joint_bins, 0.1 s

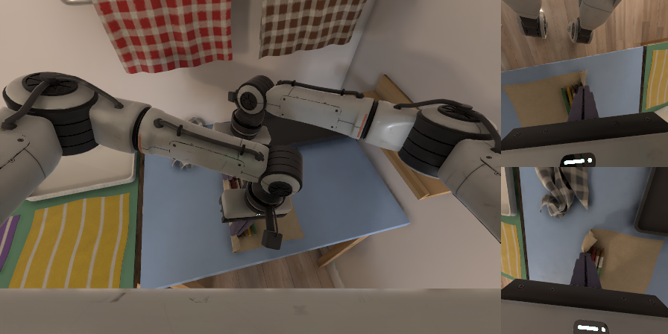R joints 71 8 -88 70 86 -71 -134, 470 64 51, -10 29 -95, 21 -93 -31, 2. L joints 79 3 -107 100 81 -93 112, 315 35 50, -3 32 -95, -21 93 31, 2. Torso joints 377. Base. Head 0 56. Camera 141 0 574, 56 0 -83, 0 -100 0

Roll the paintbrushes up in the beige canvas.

128 128 128 128 128 128 128 10 128 127 128 127 128 128 127 0 128 128 128 128 128 128
